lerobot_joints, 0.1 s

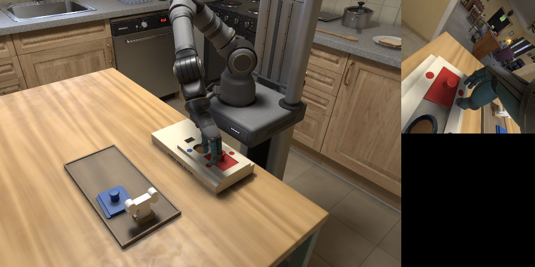R joints -139 -44 -100 112 -29 32 -30, 417 250 71, 1 1 -100, 25 97 1, 35, tips 13 15 104, 17 63 106, 3 63 105. Torso joints 541. Base. Camera 846 709 565, -54 -63 -56, -77 64 2
{"j1.pos": -139.2, "j2.pos": -44.1, "j3.pos": -100.1, "j4.pos": 112.0, "j5.pos": -29.1, "j6.pos": 32.3, "j7.pos": -30.2, "grip.pos": 43, "thumb_x.pos": 12.6, "thumb_y.pos": 15.4, "thumb_z.pos": 104.5, "index_x.pos": 17.4, "index_y.pos": 62.9, "index_z.pos": 105.7, "middle_x.pos": 3.0, "middle_y.pos": 62.6, "middle_z.pos": 105.3, "t1.pos": 541.2, "forward.pos": 0.0, "left.pos": 0.0, "turn_left.pos": 0.0}

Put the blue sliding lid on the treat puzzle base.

{"j1.pos": -145.0, "j2.pos": -46.9, "j3.pos": -106.8, "j4.pos": 99.6, "j5.pos": -30.0, "j6.pos": 36.6, "j7.pos": -29.3, "grip.pos": 44, "thumb_x.pos": 12.8, "thumb_y.pos": 15.0, "thumb_z.pos": 104.7, "index_x.pos": 17.4, "index_y.pos": 63.2, "index_z.pos": 105.9, "middle_x.pos": 3.0, "middle_y.pos": 62.7, "middle_z.pos": 105.3, "t1.pos": 541.2, "forward.pos": 0.1, "left.pos": 0.0, "turn_left.pos": 0.0}
